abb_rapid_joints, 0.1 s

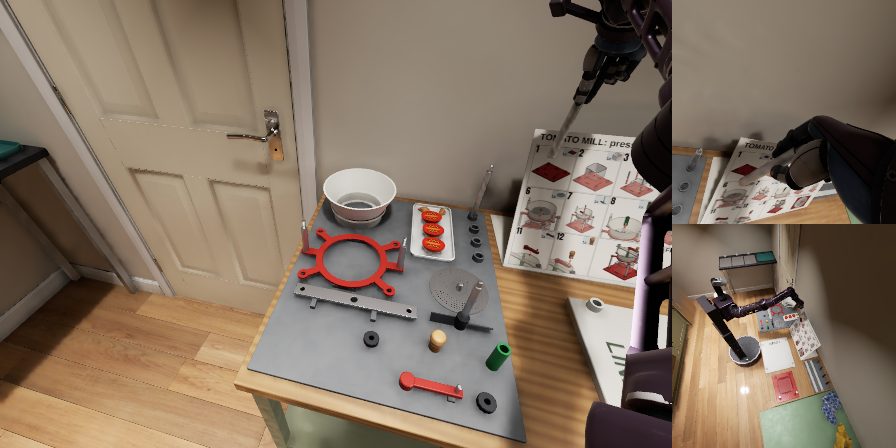R joints 124 45 -113 27 76 -81 37, 550 -557 354, 0 -1 -100, 50 -87 1, 6, tips 12 30 104, 21 49 105, 5 48 105, -8 35 47, -18 35 43. Torso joints 662. Base. Head -14 41. Camera 135 -23 532, 73 -18 -66, -24 -97 0
MoveAbsJ [123.5,45.4,-112.8,27.4,75.8,-81.4,36.6], vmax, fine, tool0;
g_MoveTo 5.6;
Set_thumb [12.3,29.9,104.1];
Set_index [20.8,48.7,105.3];
Set_middle [5.0,47.5,104.9];
Set_ring [-8.0,35.4,46.9];
Set_little [-18.2,34.9,42.6];
Set_torso [662.3];
Set_base [0.0,0.0,0.0];
Set_head [-14.0,41.0];

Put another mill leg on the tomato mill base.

MoveAbsJ [123.7,45.5,-112.8,27.8,75.8,-81.5,36.7], vmax, fine, tool0;
g_MoveTo 0.0;
Set_thumb [14.2,43.7,99.1];
Set_index [18.8,40.6,102.5];
Set_middle [4.8,41.9,102.5];
Set_ring [-8.1,34.7,47.6];
Set_little [-18.0,35.0,42.6];
Set_base [-34.8,-30.9,-1.5];
